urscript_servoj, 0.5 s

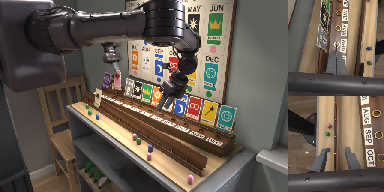R joints 104 69 -118 97 -71 30 -150, 428 -308 1075, -16 42 -89, 98 1 -17, 40. L joints 101 39 -117 69 -58 44 -140, 581 192 1107, -9 -52 -85, -99 0 11, 0. Torso joints 891. Base. Camera -185 -823 1428, 65 67 -36, 71 -71 -2
servoj([1.8095, 1.1985, -2.0531, 1.6862, -1.2404, 0.5194, -2.6186]) # right
rq_move(162) # right
servoj([1.7600, 0.6785, -2.0464, 1.2082, -1.0197, 0.7712, -2.4457]) # left
rq_move(255) # left
set_torso([0.891])
set_base([0.000, 0.000, 0.0000])

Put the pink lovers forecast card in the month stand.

servoj([1.8109, 1.2008, -2.0525, 1.6907, -1.2408, 0.5176, -2.6165]) # right
servoj([1.7232, 0.5781, -2.1311, 0.9723, -0.9945, 0.8983, -2.5456]) # left
set_base([0.000, 0.000, 0.0003])
